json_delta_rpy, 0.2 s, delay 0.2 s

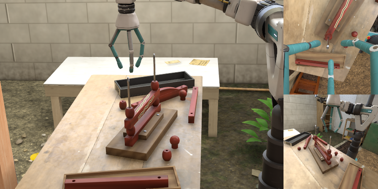R 563 -109 1069, -1 0 -100, -94 34 1, 56, tips 0 -35 200, 30 17 200, -29 17 199. Base. Camera 494 1457 1612, 2 -92 -39, -100 0 -4

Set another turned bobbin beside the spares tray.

{"arm": {"position": {"x": -0.1, "y": -0.1, "z": -1.2}}}
